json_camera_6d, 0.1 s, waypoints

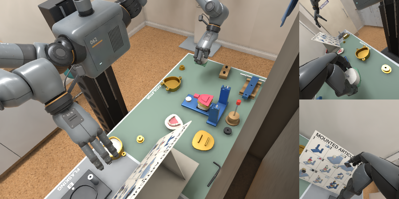R -138 117 535, 13 65 75, 68 49 -54, 96, tips 17 -13 122, 29 106 123, 6 107 125, -18 107 121. L 265 -211 1006, 12 67 74, 61 -63 47, 47, tips 17 -12 124, 26 -75 125, 6 -75 125, -13 -41 58. Base. Camera 766, -14 -65 -75
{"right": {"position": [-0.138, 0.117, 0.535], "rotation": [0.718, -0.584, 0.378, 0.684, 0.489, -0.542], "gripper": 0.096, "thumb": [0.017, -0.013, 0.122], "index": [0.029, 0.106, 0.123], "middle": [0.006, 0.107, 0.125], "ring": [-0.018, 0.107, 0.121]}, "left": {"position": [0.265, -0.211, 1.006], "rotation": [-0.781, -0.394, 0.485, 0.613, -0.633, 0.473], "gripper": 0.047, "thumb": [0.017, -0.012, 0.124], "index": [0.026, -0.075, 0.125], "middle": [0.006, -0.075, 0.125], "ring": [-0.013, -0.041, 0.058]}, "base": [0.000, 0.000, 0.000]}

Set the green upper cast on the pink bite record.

{"right": {"position": [-0.139, 0.117, 0.535], "rotation": [0.716, -0.586, 0.379, 0.685, 0.487, -0.542], "gripper": 0.096, "thumb": [0.017, -0.013, 0.122], "index": [0.029, 0.106, 0.124], "middle": [0.006, 0.107, 0.125], "ring": [-0.018, 0.107, 0.121]}, "left": {"position": [0.260, -0.197, 0.974], "rotation": [-0.904, -0.230, 0.362, 0.410, -0.707, 0.576], "gripper": 0.032, "thumb": [0.017, -0.025, 0.122], "index": [0.025, -0.069, 0.124], "middle": [0.006, -0.069, 0.123], "ring": [-0.013, -0.042, 0.057]}, "base": [-0.001, 0.000, -0.001]}
